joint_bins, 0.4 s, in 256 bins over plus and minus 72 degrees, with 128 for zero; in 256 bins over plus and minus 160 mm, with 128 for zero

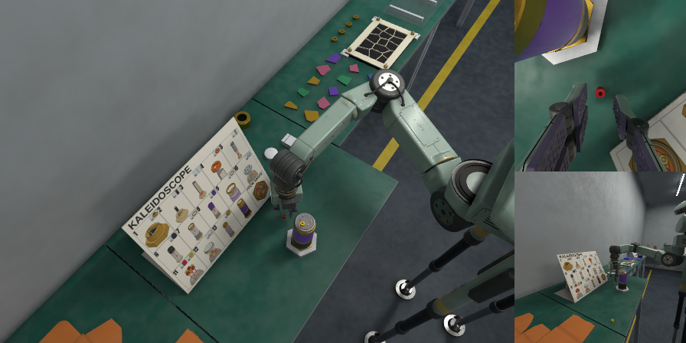R joints 32 101 -88 116 -79 88 131, 618 195 48, 0 0 -100, 73 68 0, 28. Torso joints 618. Base. Camera 357 626 1088, 34 -40 -85, -80 -61 -3

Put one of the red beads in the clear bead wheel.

128 126 124 129 124 125 129 59 128 128 128 128
